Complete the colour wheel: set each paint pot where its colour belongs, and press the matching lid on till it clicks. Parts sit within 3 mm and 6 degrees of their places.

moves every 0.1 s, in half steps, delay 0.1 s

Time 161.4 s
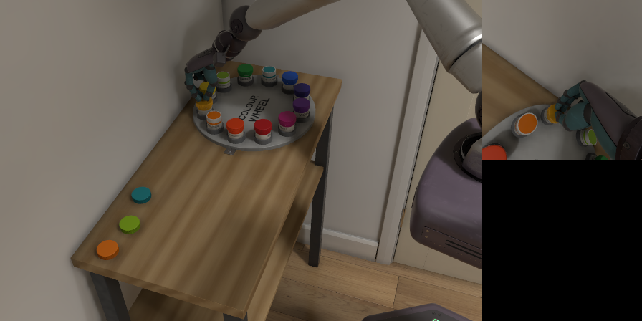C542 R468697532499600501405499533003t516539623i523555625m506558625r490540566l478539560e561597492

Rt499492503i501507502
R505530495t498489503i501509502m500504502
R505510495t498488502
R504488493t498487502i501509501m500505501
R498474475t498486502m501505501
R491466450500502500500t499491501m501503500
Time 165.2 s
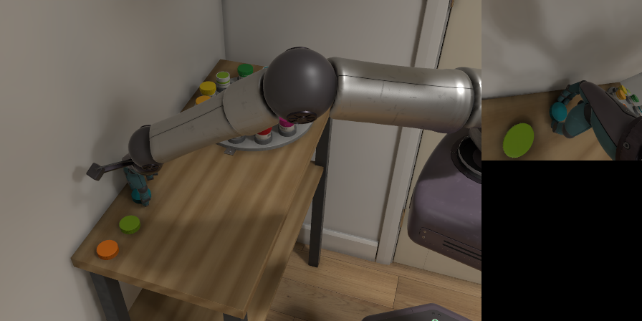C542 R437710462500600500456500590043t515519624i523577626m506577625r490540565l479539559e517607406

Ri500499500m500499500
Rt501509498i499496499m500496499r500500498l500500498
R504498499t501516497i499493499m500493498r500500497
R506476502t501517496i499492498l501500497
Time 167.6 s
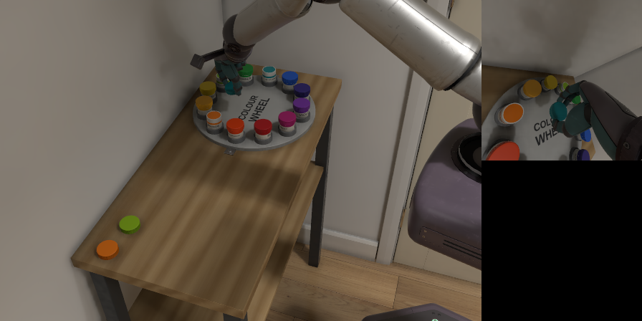C542 R489692537518598509456500590035t515522624i524573625m506572625r490543556l478542551e530584448

R574498603503502495500
R573500600503500495500
R571504598503500495500
R557512580503500495500
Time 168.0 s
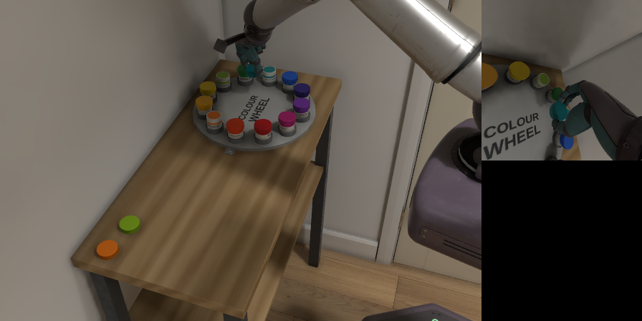C542 R502692555522597511456500590035t515522624i524573625m506572625r490543556l478542551e536586462

R543520557503500495500
R523518529
R511512511
R501504502
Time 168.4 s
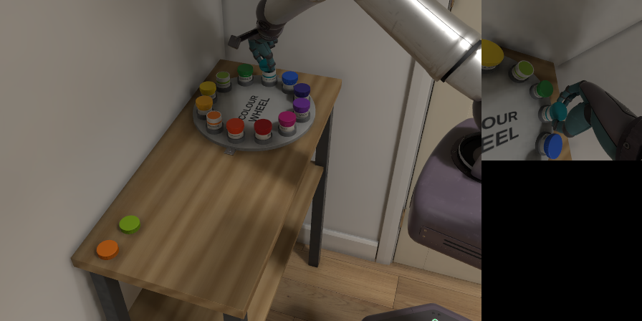C542 R509695565525596512456500590035t515522624i524573625m506572625r490543556l478542551e540590471

hold
hold
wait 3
R503498497
R501500496
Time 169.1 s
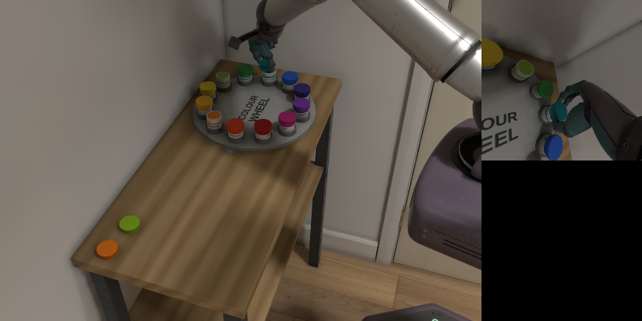C542 R509696565525596513456499590035t515522624i524573625m506572625r490543556l478542551e540591471

hold
hold
hold
R502504499
R502510499
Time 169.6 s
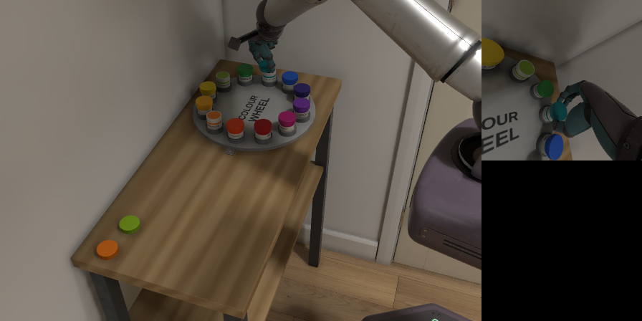C542 R509696565525596513456499590035t515522624i524573625m506572625r490543556l478542551e539591471

R506510502
R510504503
R512500503
R512500503498500501500t500512498m501494499
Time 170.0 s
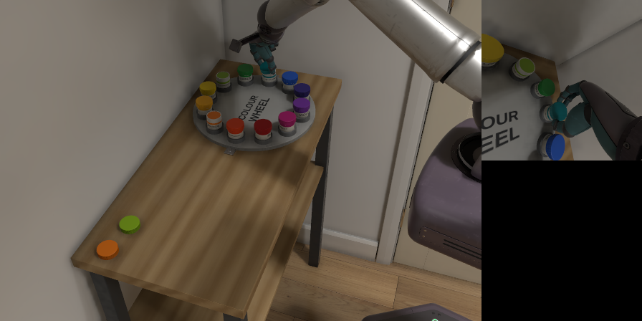C542 R510697566525596513456499590035t515522624i524573625m506572625r490543556l478542551e539592471

R512504503492500514500
R511506505486500527500
R510510503482500537500t500513497m500494498
R506510502482500537500t500515497i499492499m500493498
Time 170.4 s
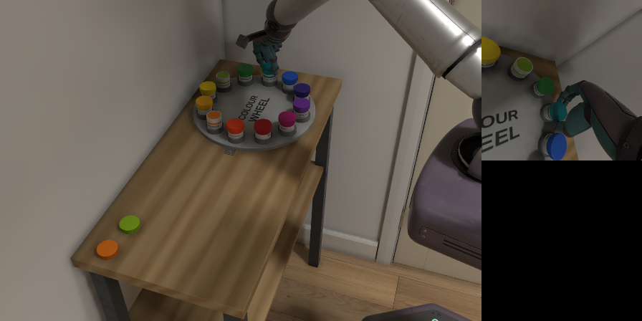C542 R511699566515599507456500590035t515522624i524572625m507572626r490543556l478542551e545590476

R504506501486500527500t501516496i499491498m500492497
Rt502517496
hold
Rt502512498i499495499m499495499r500501500
